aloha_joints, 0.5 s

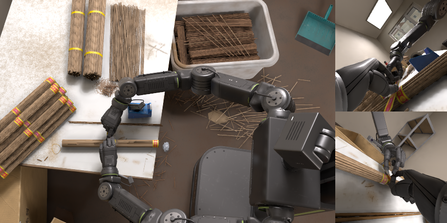R joints 54 27 -49 56 100 -57 -65, 641 -117 581, 12 29 -95, 35 88 32, 0, tips 27 66 79, 24 92 102, 5 34 54, -8 31 50, -19 31 46. L joints 73 8 -117 37 -143 -54 -128, 628 -66 611, 17 -77 -62, -13 60 -79, 7, tips 13 -26 104, 13 -53 105, 5 -37 62, -8 -34 55, -18 -33 50. Torso joints 430. Camera 500 292 2024, -5 -34 -94, -99 -13 10
[1.279, 0.146, -2.040, 0.653, -2.497, -0.949, -2.236, 0.08, 0.013, -0.026, 0.104, 0.013, -0.053, 0.105, 0.005, -0.037, 0.062, -0.008, -0.034, 0.055, -0.018, -0.033, 0.050, 0.951, 0.464, -0.858, 0.981, 1.746, -1.003, -1.138, 0.00, 0.027, 0.066, 0.079, 0.024, 0.092, 0.102, 0.005, 0.034, 0.054, -0.008, 0.031, 0.050, -0.019, 0.031, 0.046, 0.430]

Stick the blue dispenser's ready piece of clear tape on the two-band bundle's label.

[1.303, 0.219, -2.025, 0.789, -2.488, -0.901, -2.281, 0.12, 0.013, -0.023, 0.105, 0.013, -0.054, 0.105, 0.005, -0.037, 0.062, -0.008, -0.034, 0.054, -0.017, -0.033, 0.049, 0.952, 0.463, -0.863, 0.980, 1.740, -1.003, -1.134, 0.00, 0.027, 0.066, 0.079, 0.024, 0.088, 0.103, 0.005, 0.033, 0.055, -0.008, 0.031, 0.050, -0.019, 0.032, 0.046, 0.430]
